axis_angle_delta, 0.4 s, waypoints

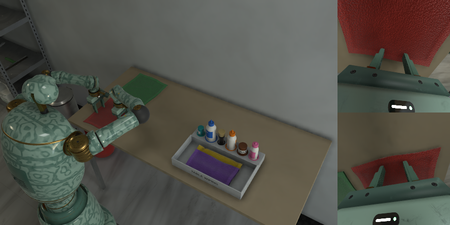R 515 -93 29, 1 0 -100, -100 -1 -1, 50. L 511 109 26, 0 1 -100, -100 -1 0, 50. Base. Camera -368 -1187 1379, 55 46 -70, 58 -81 -8

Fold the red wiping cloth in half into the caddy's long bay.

right position: 0.2 0.0 -1.3
left position: 0.2 0.0 -0.9
base: 0.0 0.0 0.0
